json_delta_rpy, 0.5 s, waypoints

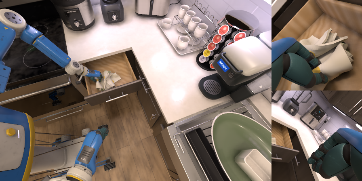R 448 -56 1123, 24 35 -91, 51 75 42, 0, tips 9 43 121, 22 46 124, 3 52 126. L 415 403 787, 0 -1 -100, -100 -7 0, 6, tips 15 -30 126, 21 -52 126, 4 -51 126. Base. Camera 552 -143 1609, 13 42 -90, 96 -28 0

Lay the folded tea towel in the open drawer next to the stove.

{"right": {"position": {"x": 0.2, "y": -0.1, "z": 0.0}, "thumb": {"thumb_x": -0.9, "thumb_y": 0.0, "thumb_z": -0.2}, "middle": {"middle_x": 0.6, "middle_y": -2.2, "middle_z": -1.2}}, "left": {"position": {"x": 3.2, "y": -0.4, "z": -1.7}, "rotation": {"roll": -0.2, "pitch": 2.3, "yaw": 0.0}, "grip": 0.41, "thumb": {"thumb_x": -0.2, "thumb_y": 10.9, "thumb_z": -2.0}, "index": {"index_x": 0.0, "index_y": -21.3, "index_z": -0.7}, "middle": {"middle_x": -0.1, "middle_y": -21.5, "middle_z": -1.4}}}
